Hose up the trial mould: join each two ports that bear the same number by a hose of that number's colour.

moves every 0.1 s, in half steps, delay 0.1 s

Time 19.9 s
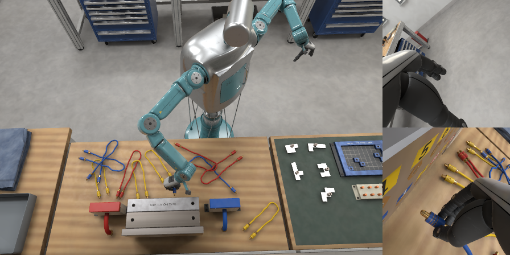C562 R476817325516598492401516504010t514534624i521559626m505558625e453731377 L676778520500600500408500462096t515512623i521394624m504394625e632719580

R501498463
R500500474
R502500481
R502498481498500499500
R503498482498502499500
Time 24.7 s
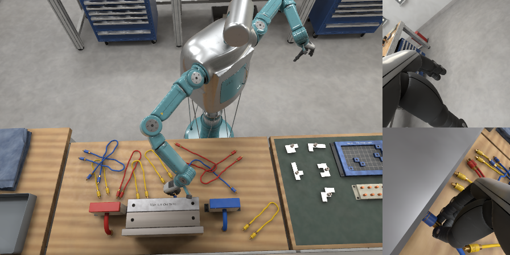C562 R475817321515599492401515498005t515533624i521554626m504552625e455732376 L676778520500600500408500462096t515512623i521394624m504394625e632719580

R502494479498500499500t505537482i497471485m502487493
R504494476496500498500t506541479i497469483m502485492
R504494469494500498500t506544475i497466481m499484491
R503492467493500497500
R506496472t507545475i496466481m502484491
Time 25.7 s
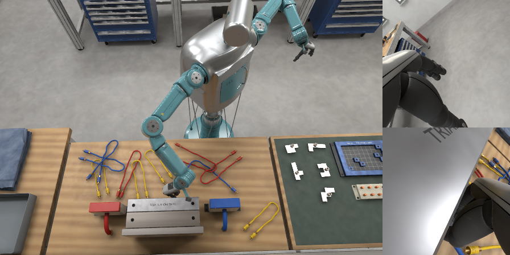C562 R475817319515599493401515499004t514533625i521553626m504552626e455733376 L676778520500600500408500462096t515512623i521394624m504394625e632719580

R502502505t503528490i498479491m501489494
Rt503528490i498481492m503490495
Rt502525492i498483493m502491496
R501502503t502518494i500490496m502497497
R499496502t501504498i501505500m501509499
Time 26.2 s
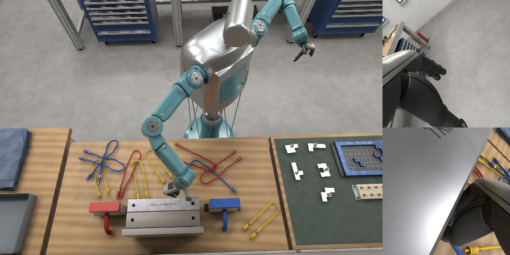C562 R475817319515599493401515498004t515531626i519552626m503550627e455732376 L676778520500600500408500462096t515512623i521394624m504394625e632719580

R501480509501500503500t500495499i501515501m501519501
R499460522499500506500t500493499i500513499m501516499
R503450545498498514500t500491500i500513499
R505448565500494520500t500496500i500506499
R515438567500478520500
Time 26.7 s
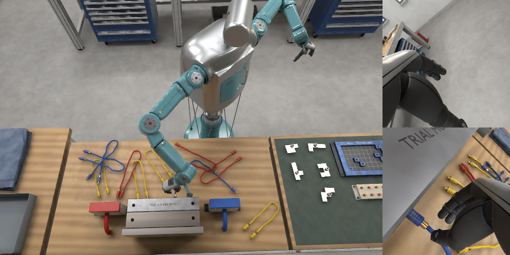C562 R475809326508599493400508497027t515526624i521567625m504568625e451728379 L676778520500600500408500462096t515512623i521394624m504394625e632719580

R524428560501460513500
R530430548503450508500
R530438537505446504500e470480530
R531446529506444502500
R532454527504446500500
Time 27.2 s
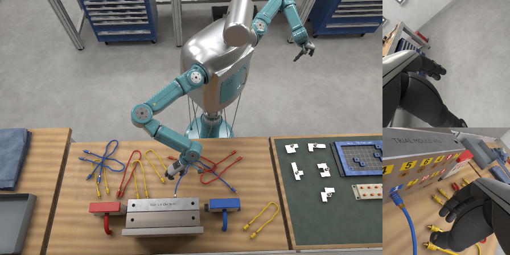C562 R482791340501600495409499459028t515525624i521569625m504568625e443721387 L676778520500600500408500462096t515512623i521394624m504394625e632719580

R531460529504446502500
R531462529504446502500
R529464528504446502500
R528468525504450502500
R522476514502460501500
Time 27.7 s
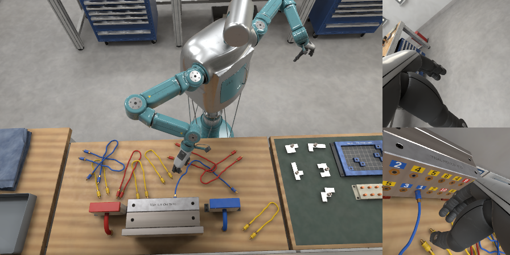C562 R490781347501600499440500420028t515525624i521569625m504568625e438716396 L676778520500600500408500462096t515512623i521394624m504394625e632719580

R516484503502472501500
R509492499502486501500
hold
hold
hold
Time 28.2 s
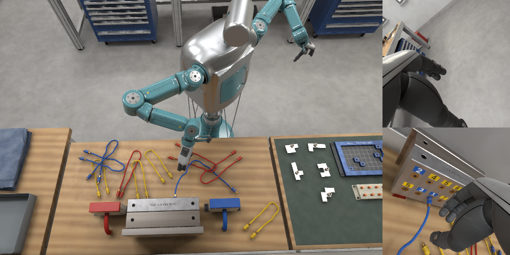C562 R492778348500600500454500411028t515525624i521569625m504568625e437715397 L676778520500600500408500462096t515512623i521394624m504394625e632719580

B500498498
B500493492
R499500497 B500485483
B500477473
B500470464
B500464456
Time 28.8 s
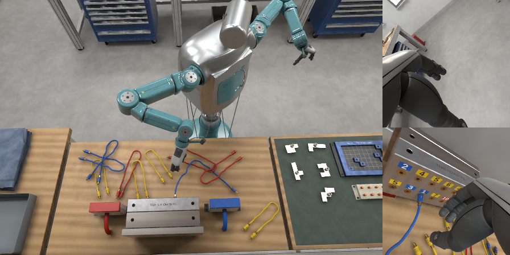C562 R479778346500600500449500414028t515525624i521569625m504568625e424715399 L672778506500600500405500467096t515512623i521394624m504394625e632719566

B500457449
B499451442
B498446436
B498442431
B498439426
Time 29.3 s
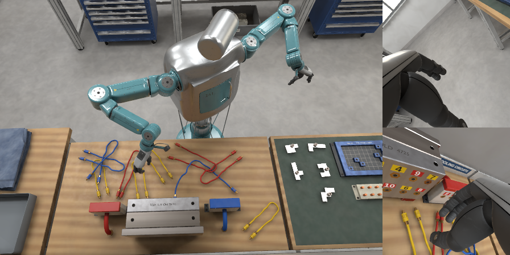C562 R430778346500600500432500427028t515525624i521569625m504568625e386715410 L654778461500600500401500488096t515512623i521394624m504394625e627719526

B497436423
B497434420
B497433419
B497432419
B497433420
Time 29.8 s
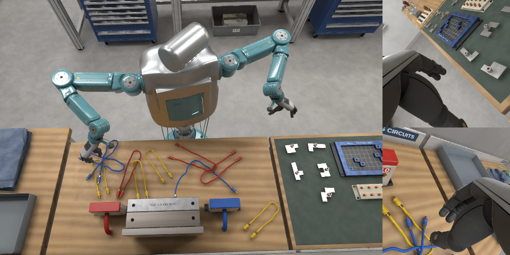C562 R365778363500600500413500451028t515525624i521569625m504568625e341715438 L613778406500600501402500518096t515512623i521394624m504394625e606719476

B497435422
B497438425
B498441429
B498445434
B498450440
